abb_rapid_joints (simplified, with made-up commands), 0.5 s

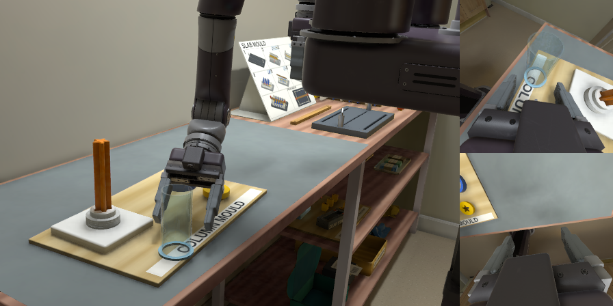R joints 23 12 29 127 0 12 -23, 297 -289 245, 0 0 -100, 0 -100 0, 94. L joints -29 69 34 73 138 -54 -2, 309 187 52, -24 75 -62, 95 31 1, 77. Torso joints 932. Base. Camera -110 803 410, 46 -83 -31, -87 -49 5
T_ROB_R: MoveAbsJ [22.8,12.3,29.1,126.5,0.1,12.1,-22.9], v10, fine, tool0;
T_ROB_R: g_MoveTo 94.0;
T_ROB_L: MoveAbsJ [-29.0,69.4,34.4,73.0,138.5,-54.0,-2.2], v10, fine, tool0;
T_ROB_L: g_MoveTo 76.8;
Set_torso [932.1];
Set_base [0.0,0.0,0.0];

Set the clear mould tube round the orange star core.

T_ROB_R: MoveAbsJ [22.9,12.3,29.1,126.5,0.2,12.2,-23.0], v10, fine, tool0;
T_ROB_L: MoveAbsJ [-23.7,69.5,37.9,74.3,130.7,-50.5,2.1], v100, fine, tool0;
Set_base [0.0,-0.1,0.0];
